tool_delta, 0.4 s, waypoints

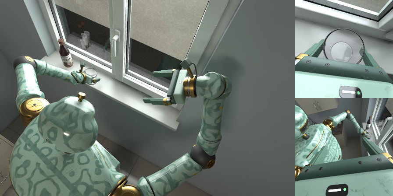R 82 558 395, -85 46 25, 29 2 96, 110. L -262 1142 866, 30 70 65, 90 2 -43, 110. Camera 1191, 10 84 53, 99 -12 0

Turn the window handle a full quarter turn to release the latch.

R500500500 L507502438500500500500
